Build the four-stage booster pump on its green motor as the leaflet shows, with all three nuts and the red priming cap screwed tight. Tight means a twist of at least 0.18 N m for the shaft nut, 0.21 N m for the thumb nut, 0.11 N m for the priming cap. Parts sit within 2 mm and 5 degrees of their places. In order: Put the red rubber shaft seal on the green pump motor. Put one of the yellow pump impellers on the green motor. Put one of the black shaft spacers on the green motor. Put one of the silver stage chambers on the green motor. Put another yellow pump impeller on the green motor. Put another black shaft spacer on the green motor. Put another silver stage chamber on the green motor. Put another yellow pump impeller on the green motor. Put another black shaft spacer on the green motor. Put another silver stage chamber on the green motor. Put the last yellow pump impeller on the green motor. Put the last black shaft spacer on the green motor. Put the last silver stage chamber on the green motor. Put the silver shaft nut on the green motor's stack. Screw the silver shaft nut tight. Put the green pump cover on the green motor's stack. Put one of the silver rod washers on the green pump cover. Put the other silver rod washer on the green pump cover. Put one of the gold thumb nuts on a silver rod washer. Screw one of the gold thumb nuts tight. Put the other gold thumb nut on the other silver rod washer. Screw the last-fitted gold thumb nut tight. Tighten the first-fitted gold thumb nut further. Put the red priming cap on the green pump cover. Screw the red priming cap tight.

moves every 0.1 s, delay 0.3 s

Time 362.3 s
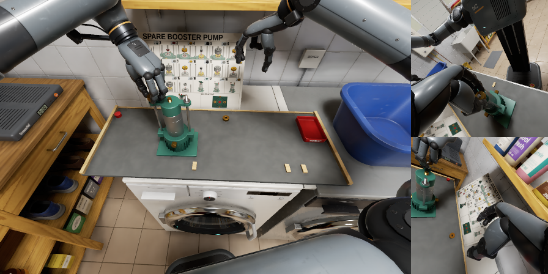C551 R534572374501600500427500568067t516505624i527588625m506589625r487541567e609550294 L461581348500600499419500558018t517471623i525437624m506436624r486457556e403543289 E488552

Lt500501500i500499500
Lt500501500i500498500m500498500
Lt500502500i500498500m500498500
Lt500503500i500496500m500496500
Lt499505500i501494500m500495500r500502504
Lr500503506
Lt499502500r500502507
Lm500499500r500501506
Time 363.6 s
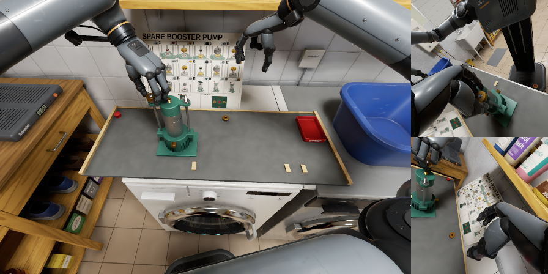C551 R534572374500600500427500568067t516505624i527588625m506589625r487541567e609550294 L461581348500600499411500545033t517479623i526429624m506429625r487460565e401543287 E488552

L501500500500451499500
L502499499501466499500
L501499499501486499500
L500500500
hold
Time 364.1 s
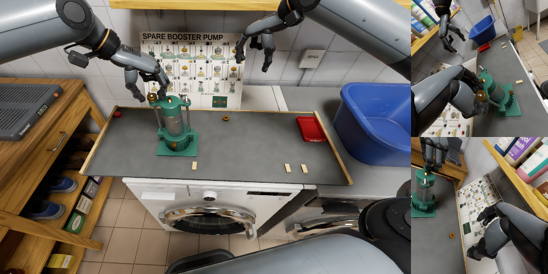C551 R534572374500600500427500568067t516505624i527588625m506589625r487541567e609550294 L461581348500600499408500461033t517479623i526429624m506429625r487460567e386535271 E488552

L500500500500500500500m500501500
Lt500496500i500504500m500505500
hold
L500500500t500496500i500504500m500505500
Lt500497500i500504500m500505500
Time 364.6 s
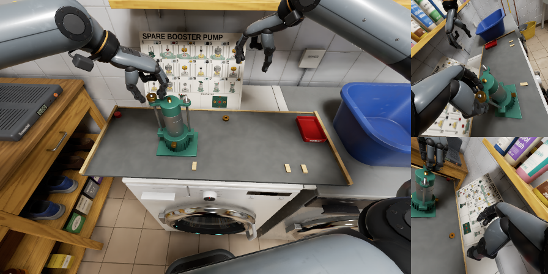C551 R534572374501600500427500568067t516505624i527588625m506589625r487541567e609550294 L461581348501600500411500455033t517478623i526429624m506429625r487460567e385534268 E488552

Lt500497500i500504500m500505500
Lt500497500i500504500m500501500
L500500499500504500500t500502500i500504500
L499500499500510500500t500496499i500501499m500504498
L499500500500522500500t501489497i500504498m500508497r500500497
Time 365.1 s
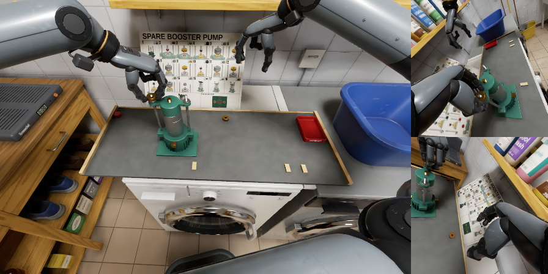C551 R534572374501600500427500568067t516505624i527588625m506589625r487541567e609550294 L461581348500600500411500455022t517474623i525435624m506436625r487460567e385534268 E488552

L499500500500535500500t501487497i500505498e514511523
L499500500499542500500r500500497
L499500500499543500500t500488497i500506499m500508497r500500497
L499500500500543500500t500486496i499507498m500510496r500500497e529509530
L499500500500543500500t501485496r500500497
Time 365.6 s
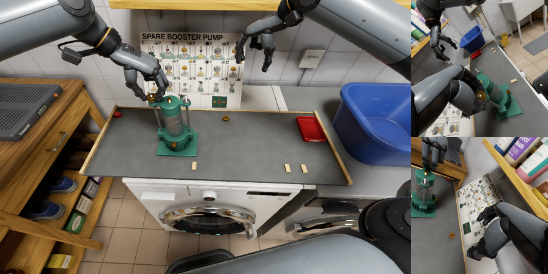C551 R534572374501600500427500568067t516505624i527588625m506589625r487541567e609550294 L461581348500600500400500494019t517472623i525436624m506436625r487460564e388538273 E488552

L500500500500530501500r500500497
L500500500500513501500
Lr500499497
Lt500485496
Lt499491498i500503499m500506498
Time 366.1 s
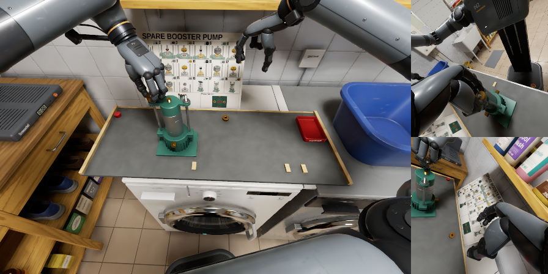C551 R534572374501600500427500568067t516505624i527588625m506589625r487541567e609550294 L461581347500600499418501558018t518472623i525437624m506436624r487460560e402542288 E488552

R505498503 Lt500496499i500502500m500503499r500500501
R511495508 L499499500t501500500i500499500m500499500r500501501
R519504513 L500491500500498500500t500501500
R525518517 L501479501500495500500t500502500i500499500m500499500
R528530519 L506473503500490501500t500502500i500498500m500499500e502485499
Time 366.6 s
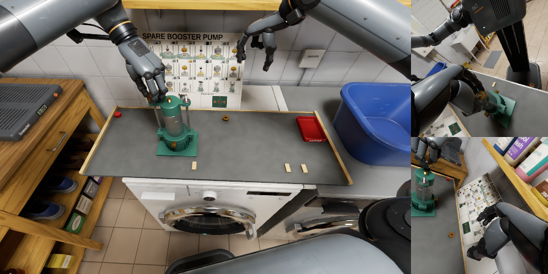C551 R535571375501600500427500568067t516505624i527588625m506589625r487541567e609550294 L461581348500600499419500558020t518472623i525436624m506436625r487459558e403542288 E488552

R528535519 L513475506499486501500t500506500i501493500m500492500r500500503e505483500
R526538517 L519484510499483500500t499507500i501491500m500491499r500500505
R523538515 L523495513500482500500r500501506
R518536512 L523504513501482500500i500496500m500496500r500500505
R512531508 L521508511501483500500
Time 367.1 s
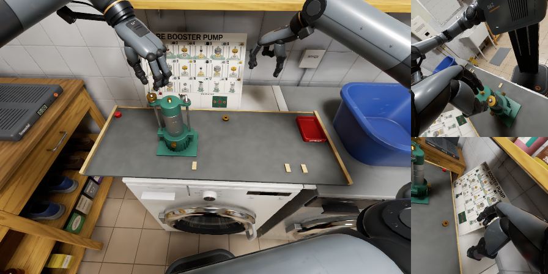C551 R549584384500600500427500568067t516505624i527588625m506589625r487541567e610554293 L465570350499600499410500544029t518477623i525431624m506430625r487460560e404537288 E488552

R506519504 L519510509501483500500i500499500r500499502
R502507501 L519511509501483500500
L518512509501482499500r500500501
L517513508501482499500e499497499
L515513508500482500500e500495499
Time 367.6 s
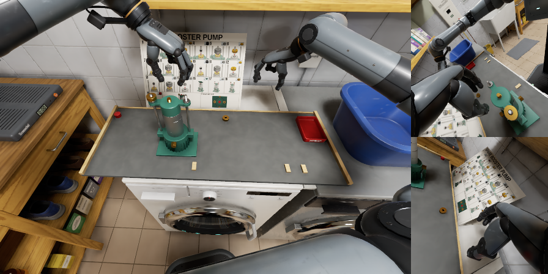C551 R556599389500600500427500568067t516505624i527588625m506589625r487541567e610560292 L476573356499600498401499512039t517481623i526426624m506425625r487460566e406536289 E488552

L515513508500483500500e502495500
L515514508501483500500e501496499
L515514507501483500500
L514513507501482500500
L514514507501482500500
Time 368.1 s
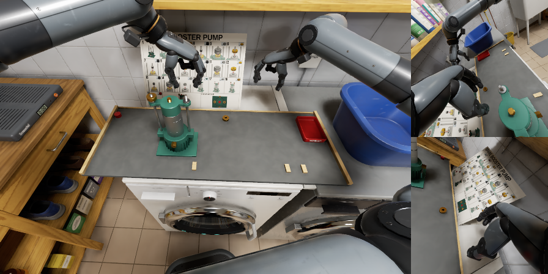C551 R556599389501600500427500568067t516505624i527588625m506589625r487541567e610560293 L486580361500600498402499479039t517481623i526425624m506425625r487460567e407535289 E488552

L514514507501482500500
L514514507501483500500
L513514507501483500500e511490503
L513515506500482500500e513489503
L513514506501482500500e515491504
